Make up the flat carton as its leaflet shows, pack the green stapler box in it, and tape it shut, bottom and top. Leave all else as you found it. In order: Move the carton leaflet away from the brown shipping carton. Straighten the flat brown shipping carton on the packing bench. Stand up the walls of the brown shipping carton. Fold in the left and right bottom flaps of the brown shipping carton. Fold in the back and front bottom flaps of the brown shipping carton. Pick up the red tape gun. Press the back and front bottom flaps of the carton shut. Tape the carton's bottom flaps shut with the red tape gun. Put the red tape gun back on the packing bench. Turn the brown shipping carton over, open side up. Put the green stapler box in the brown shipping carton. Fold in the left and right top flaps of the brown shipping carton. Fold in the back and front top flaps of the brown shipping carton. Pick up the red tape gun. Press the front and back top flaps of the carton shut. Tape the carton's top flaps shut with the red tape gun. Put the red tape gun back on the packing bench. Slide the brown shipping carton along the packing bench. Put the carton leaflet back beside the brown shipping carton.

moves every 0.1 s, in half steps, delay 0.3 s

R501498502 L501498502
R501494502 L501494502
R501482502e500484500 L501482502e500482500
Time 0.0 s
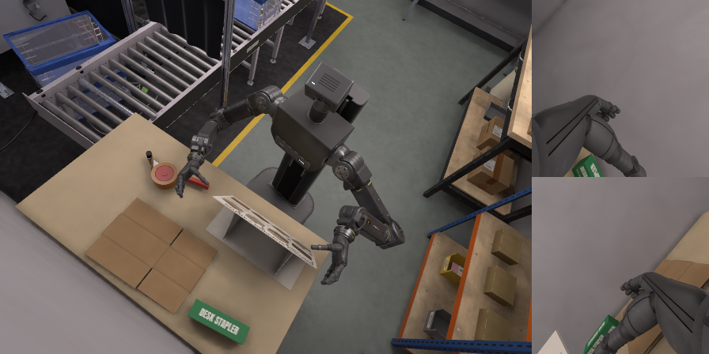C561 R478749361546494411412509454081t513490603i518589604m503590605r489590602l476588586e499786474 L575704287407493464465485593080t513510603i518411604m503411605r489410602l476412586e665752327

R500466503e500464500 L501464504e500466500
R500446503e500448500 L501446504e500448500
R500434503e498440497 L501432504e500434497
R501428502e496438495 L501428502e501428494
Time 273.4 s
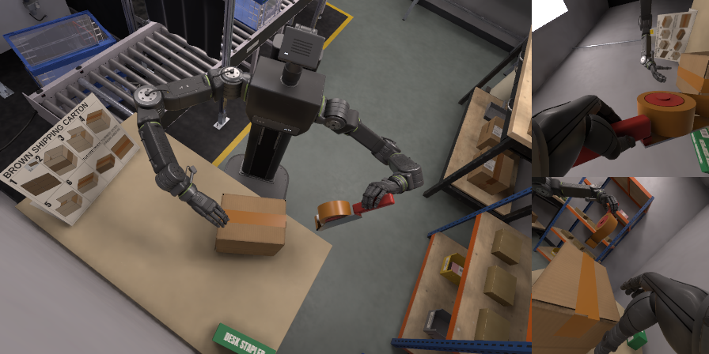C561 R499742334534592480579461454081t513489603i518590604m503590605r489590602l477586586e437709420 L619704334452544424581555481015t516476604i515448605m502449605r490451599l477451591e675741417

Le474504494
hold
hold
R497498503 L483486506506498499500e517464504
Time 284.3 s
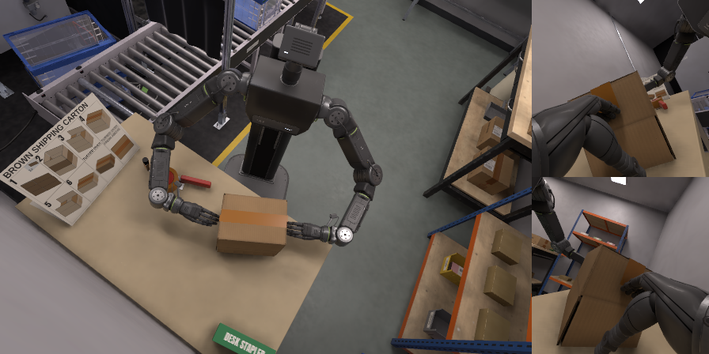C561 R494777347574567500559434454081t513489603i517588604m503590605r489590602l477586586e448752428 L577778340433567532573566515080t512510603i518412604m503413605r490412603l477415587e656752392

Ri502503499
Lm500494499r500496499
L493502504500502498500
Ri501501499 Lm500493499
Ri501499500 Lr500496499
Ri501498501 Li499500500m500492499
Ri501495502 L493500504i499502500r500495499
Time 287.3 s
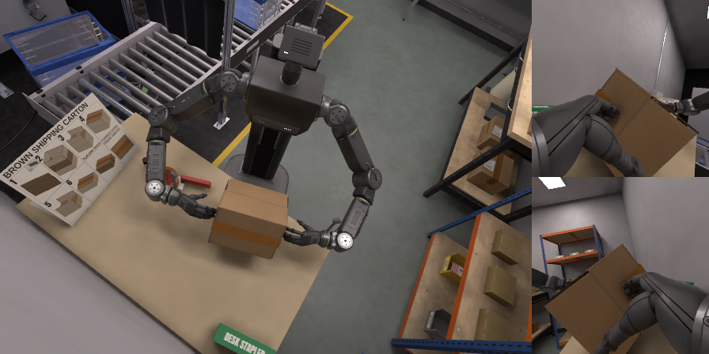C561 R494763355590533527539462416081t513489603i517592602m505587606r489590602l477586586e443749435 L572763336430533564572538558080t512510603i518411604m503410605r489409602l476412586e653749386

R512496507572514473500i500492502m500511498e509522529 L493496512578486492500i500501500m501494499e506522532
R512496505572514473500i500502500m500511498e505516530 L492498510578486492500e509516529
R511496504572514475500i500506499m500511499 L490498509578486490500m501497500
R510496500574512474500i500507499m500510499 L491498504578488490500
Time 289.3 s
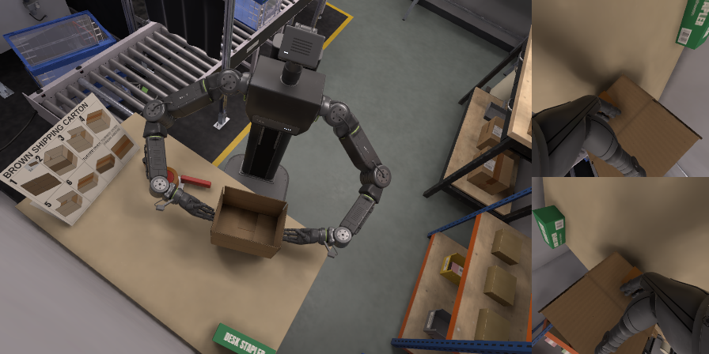C561 R493763342587462468538592493081t513489603i518587605m504586606r489590602l477586586e440742431 L568763324408462509537408490080t512511603i518414605m504409606r489410602l476412586e654742382

R505528495m499507499 L493530498519498502500
R504520499507502494500m499507499r500499501 L496520501509498502500
R499508504500506498500m499507499 L503510503500494502500m500498500
R490500509494512499500 L513498503495488503500
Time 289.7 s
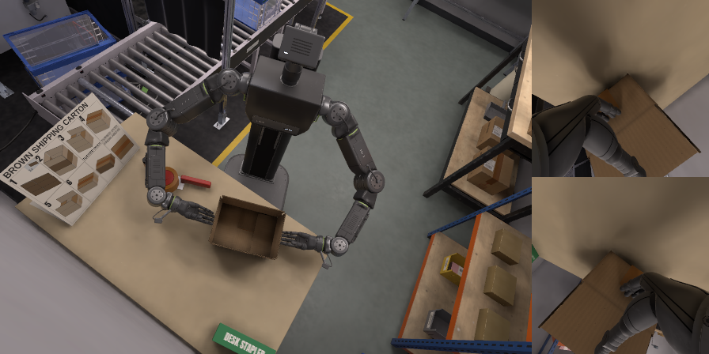C561 R491771338583463459546588515081t513489603i518587605m503586606r489591602l477586586e443744426 L567771320407464499534412467080t512511603i518414605m503410605r489410602l476412586e649744379

R481490515490518502500m500505500e485504541 L524490505490482502500m500499500
R472486521487522505500m500501500e482506556 L536486506486478501500m500501500e542500539
R468484522489520505500m501497500e484506555 L538486505486480501500m500502500e540502540
R474486519489516505500e490506544 L532488505488484501500m500502500e531504534
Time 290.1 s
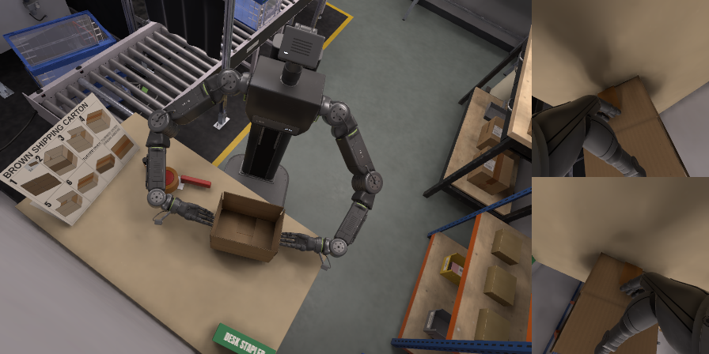C561 R491773338582463456547587513081t513489603i518587605m503593605r489590602l477586586e443745429 L568773320407463496536413467080t512511603i518414605m503408605r489410602l476412586e651745381

R482490512m501497500e494506528 L521490503492488502500e520504522
R491496506496506501500 Lm500501500
R497498503
L502498501500500500500
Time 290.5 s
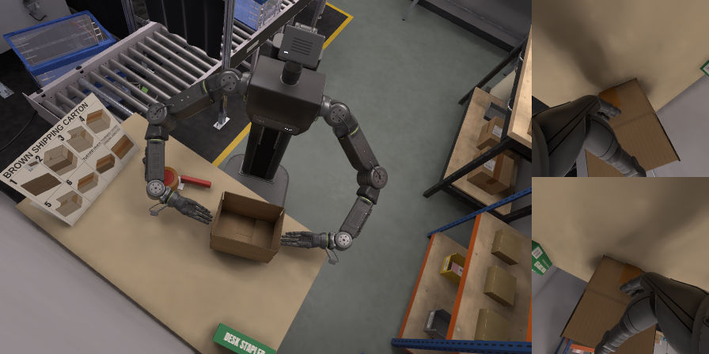C561 R486770341578462450545589503081t513489603i518587605m503591605r489590602l477586586e440746437 L574770320408463489539411478080t512511603i518414605m503409605r489410602l476412586e657745386

hold
hold
hold
hold
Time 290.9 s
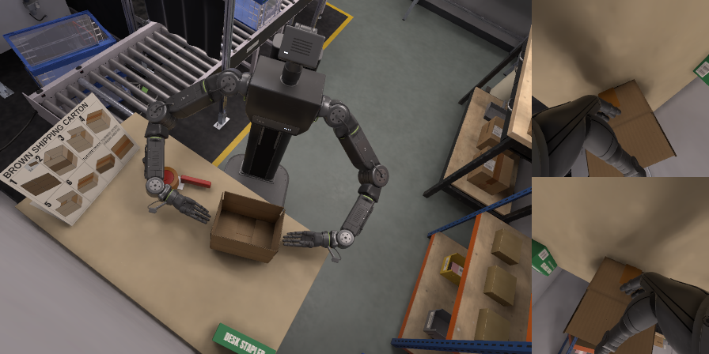C561 R485770341577462449545589501081t513489603i518587605m504590605r489590602l477586586e440746438 L575770320408462487540411479080t512511603i518414605m503410605r489410602l476412586e657745387

R499498502 L499500502
L497500505
hold
hold
L500498502
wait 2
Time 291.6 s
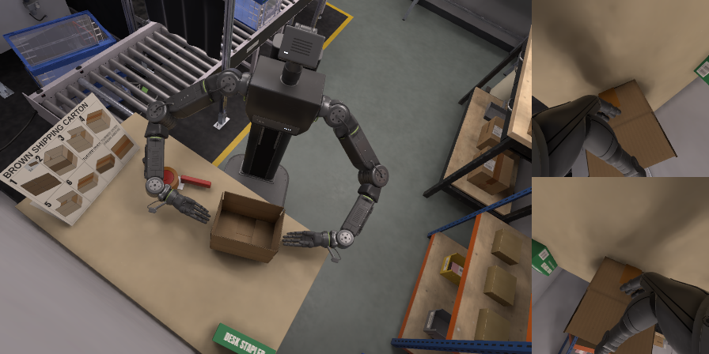C561 R485770341577462449545589501081t513489603i518587605m504590605r489590602l477586586e440746438 L574770321408462488540411479080t512511603i518414605m503410605r489410602l476412586e657745387

R500496502 L500496502
R500486502e501488498 L500486502e498488499
R500470502e501472498 L500470502e498472499
R500458502e501458498 L500458502e498460499
R500458502e501458498 L500458502e496460499
R500470502e501470498 L500470502e496472499
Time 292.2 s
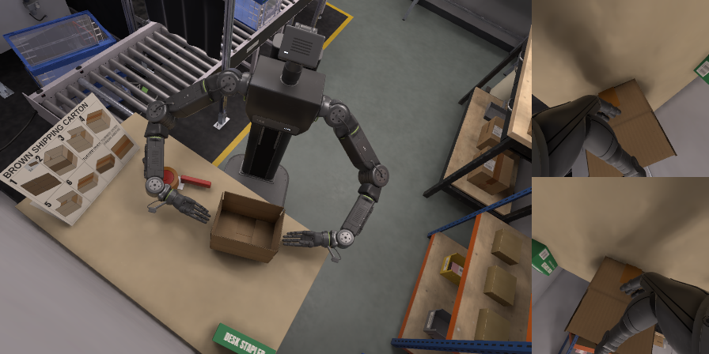C561 R485768341577462449545589501081t513489603i518587605m504590605r489590602l477586586e440744438 L574768320408462488540411479080t512511603i518414605m503410605r489410602l476412586e657743387

R500484502
hold
hold
hold
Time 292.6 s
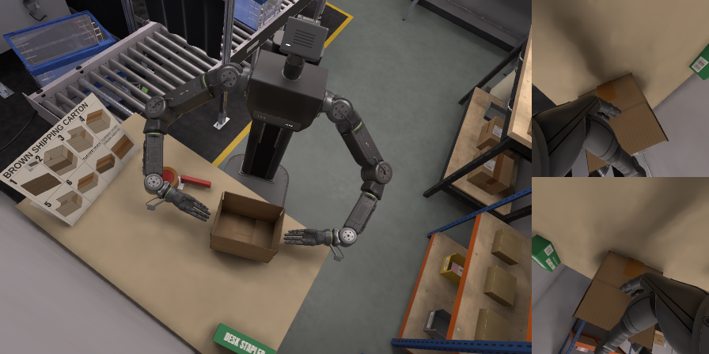C561 R485763341577462449545589501081t513489603i518587605m504590605r489590602l477586586e440739438 L574763320408462488540411479080t512511603i518414605m503410605r489410602l476412586e657738387

R499494502497498505500 L518498500495504495500
R499492502494496510500 L540502497489508488500
R496486501488494517500 L576506492478516476500
R494482501483492523500 L610508486470522468500
R492476500478488530500 L636510482462528460500
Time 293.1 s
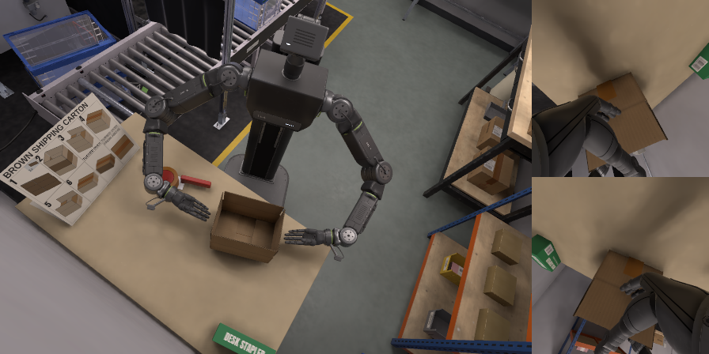C561 R485763341578462449544590501081t513489603i518587605m504590605r489590602l477586586e440738437 L575763320408463489538410480080t512511603i518414605m503410605r489410602l476412586e658737387

R490472500475486535500 L652510480456532455500
R488468501470484540500 L657510479456534453500e510448481
R488466501469484544500 L659510478453532452500e513434476
R486464501467482549500 L659508478453530452500e513426476
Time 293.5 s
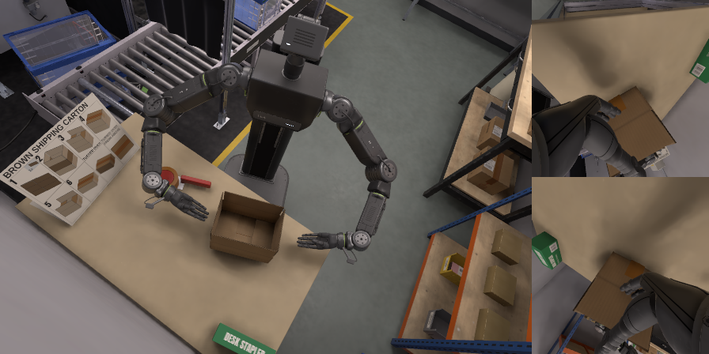C561 R484760341584468457533594494081t513489603i518587605m504590605r489590602l477586586e438735437 L592765318402480505520402492080t512511603i518414605m503410605r489410602l476412586e660731386

R484458500463482552500 L657508477453528452500e509430477
R482456500460478555500 L651506478456526453500e505446485
R482452500458478557500 L643504478460524454500e500458490
R482452500459476559500 L631502479463520457500e500470490
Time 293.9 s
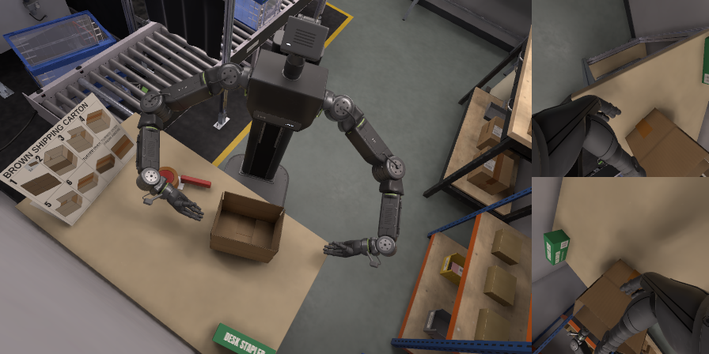C561 R482756342594484469510597479081t513489603i518587605m504590605r489590602l477586586e436730436 L617769315403509524495401516080t512511603i518414605m503410605r489410602l476412586e663721383

R482450500457478562500 L616502478468514462500e498476490
R480450501457476562500 L603500482473510465500
R480448501455476562500 L588500483478508468500
R480448501455476562500 L577498486480504470500
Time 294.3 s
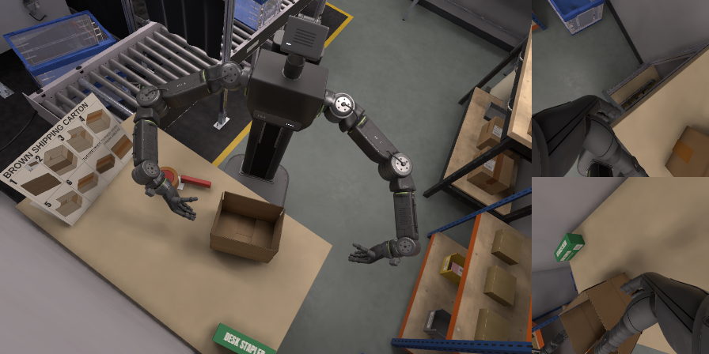C561 R479749342598509482484589457081t513489603i518587605m504590605r489590602l477586586e434724436 L640771312412537530475411538080t512511603i518414605m503410605r489410602l476412586e663715381

R482446500455476562500 L567498488483502473500
R482446502455478562500 L561496489486498475500
R482446502457478562500 L558494492488498476500
R482446502457476562500 L555492497490496476500
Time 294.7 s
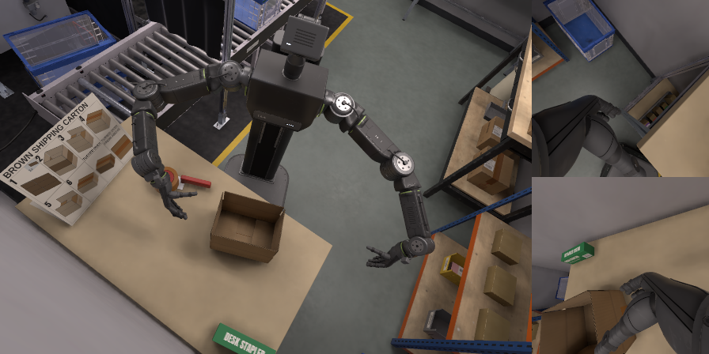C561 R476742342592539489464566434081t513489603i518587605m504590605r489590602l477586586e432718438 L654771309421555528463421549080t512511603i518414605m503410605r489410602l476412586e663713381

R480446503457476562500 L556492501490494476500
R482446504455476562500 L557490505490494474500
R482446504455476562500 L562490508488494474500
R483444506455476562500 L569488514485494473500
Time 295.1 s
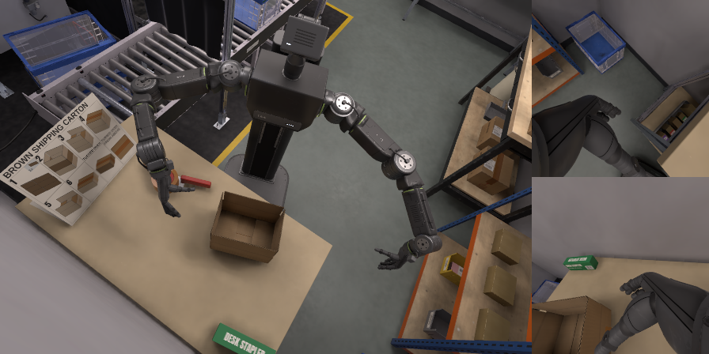C561 R473735341575565487456534417081t513489603i518587605m504590605r489590602l477586586e430714440 L664771307429567524452430554080t512511603i518414605m503410605r489410602l476412586e665711383

R483446506457476562500 L576488519481496472500
R483444506457476562500 L588486524476496469500
R483444508457476562500 L598484530471498466500
R485446508457476560500 L612480537466498461500
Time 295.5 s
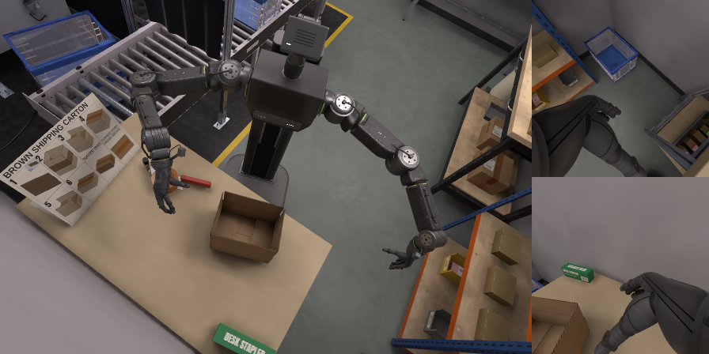C561 R469727341551583477463497407081t513489603i518587605m504590605r489590602l477586586e429711443 L675770308439578516441442556080t512511603i518414605m503410605r489410602l476412586e670709388

R486448510456478558500 L623478542462500460500
R488450509460480555500 L630480545457502459500
R488456509463482550500 L626480546458502461500
R491464506472484540500 L606484538463502468500
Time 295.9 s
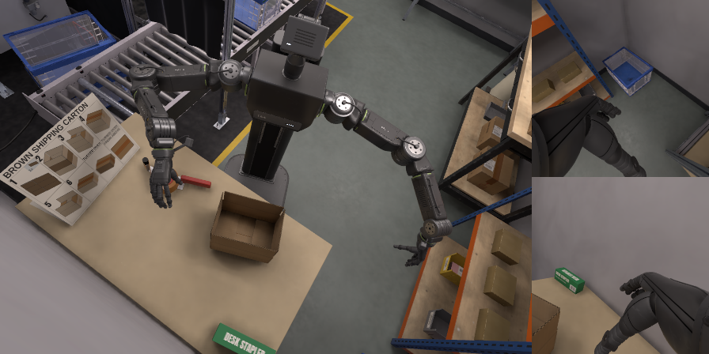C561 R466718342526588461482465408081t513489603i518587605m504590605r489590602l477586586e428708448 L691768312455589502431464563080t512511603i518414605m503410605r489410602l476412586e677705400

R493476504480488527500 L579486530472502476500
R495486503488494517500 L547492517482502484500
R497494503494496508500
hold
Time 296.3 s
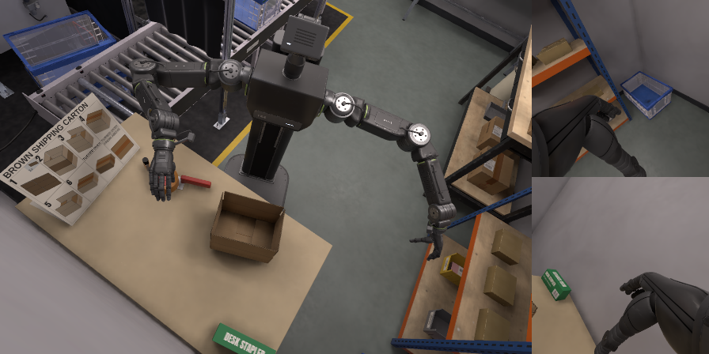C561 R464711342508584446503446416081t513489603i518587605m504590605r489590602l477586586e428707452 L711766318474595483427492568080t512511603i518414605m503410605r489410602l476412586e681702411

R499498502
hold
hold
B500501498
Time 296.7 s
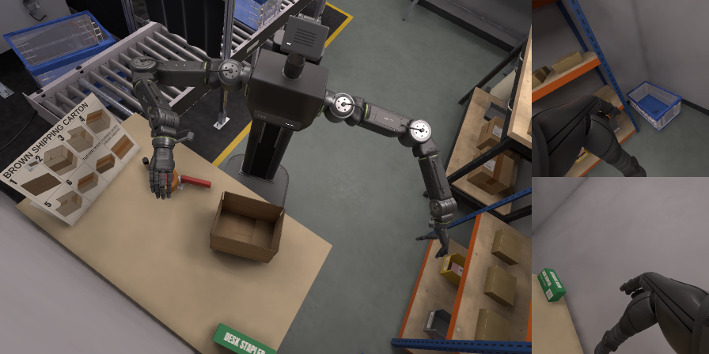C561 R463710342505582443508443418081t513489603i518587605m504590605r489590602l477586586e428706452 L716765319479595477428500569080t512511603i518414605m503410605r489410602l476412586e681701412

B499502493
B498505485
B497508476
L501498504 B496511467
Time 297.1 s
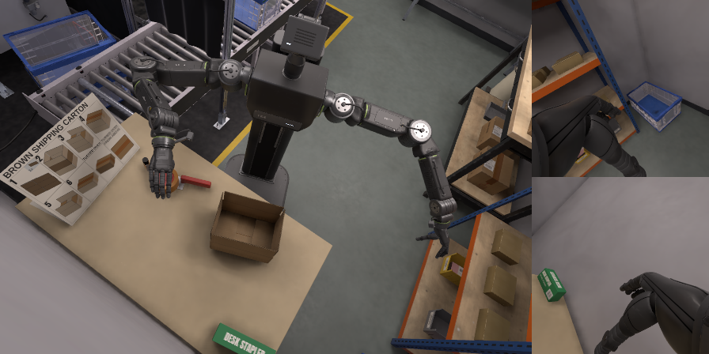C561 R462710343505582443507443418081t513489603i518587605m504590605r489590602l477586586e428706453 L715765318479595478428500570080t512511603i518414605m503410605r489410602l476412586e681701411

B496514460
B495516453
B494518446
B493520439
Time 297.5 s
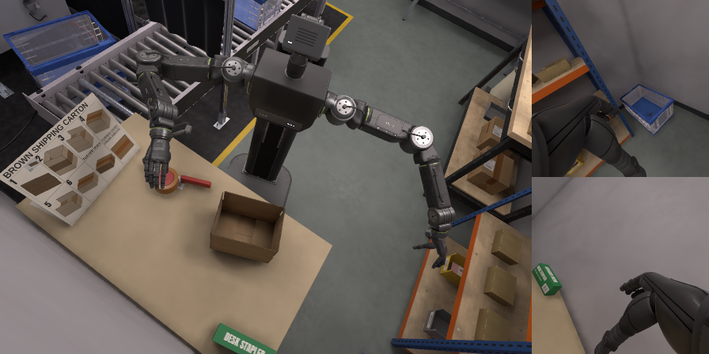C561 R457710353499582443499443418081t513489603i518587605m504590605r489590602l477586586e433706466 L706765305477595479435500576080t512511603i518414605m503410605r489410602l476412586e681701401

B493523434
B493524429
B493526425
B492527421
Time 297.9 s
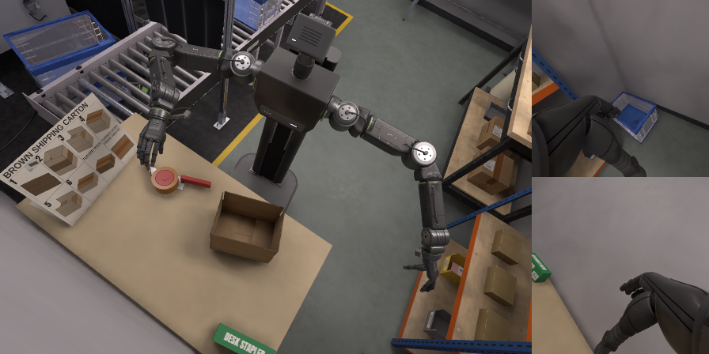C561 R448710373489582444485443419081t513489603i518587605m504590605r489590602l477586586e444706489 L685765282474595484449500586080t512511603i518414605m503410605r489410602l476412586e678701381

B492528419
B492528417
B492529416
B491529416
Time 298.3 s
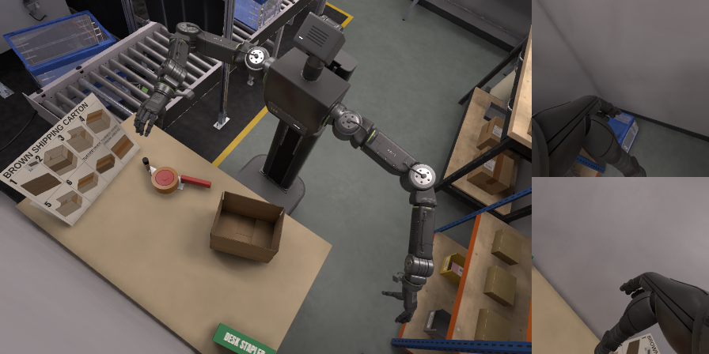C561 R443710401477582448467443425081t513489603i518587605m504590605r489590602l477586586e466706514 L652765258470595491471500596080t512511603i518414605m503410605r489410602l476412586e668701356

B492528417
B492527418
B492527420
B492526424
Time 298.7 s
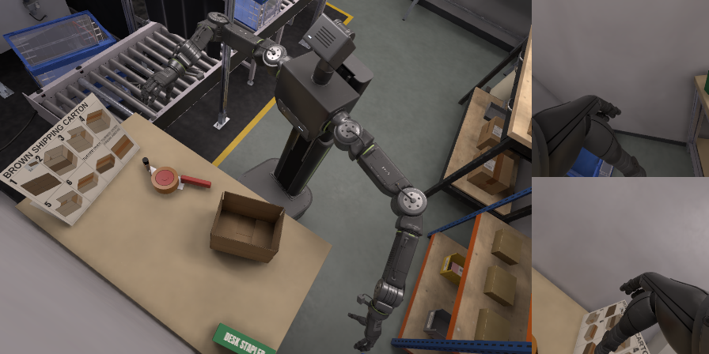C561 R444710432464582455449443436081t513489603i518587605m504590605r489590602l477586586e495706536 L612765242469595498495500600080t512511603i518414605m503410605r489410602l476412586e651701333

B493525429
B493523433
B494521438
B494518445
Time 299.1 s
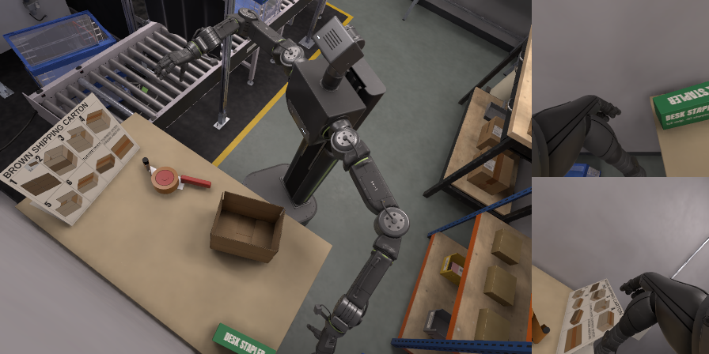C561 R452710459455582464436443449081t513489603i518587605m504590605r489590602l477586586e525706549 L572765236469595505518500598080t512511603i518414605m503410605r489410602l476412586e631701315

B495516452
B495514459
B496511466
B497508474
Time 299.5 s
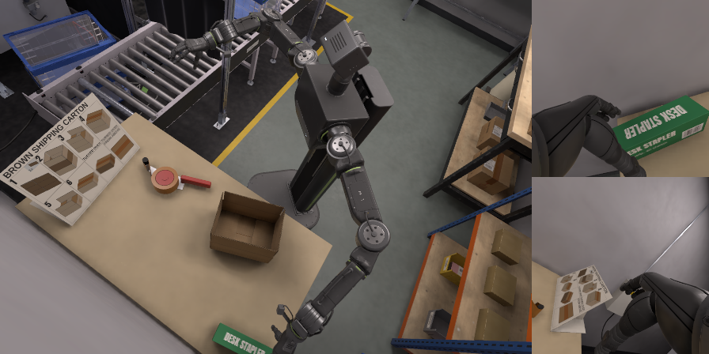C561 R462710478450582472428443460081t513489603i518587605m504590605r489590602l477586586e549706554 L543766237471595510534500594080t512511603i518414605m503410605r489410602l476412586e614701306

B498506483
B499503492
hold
hold
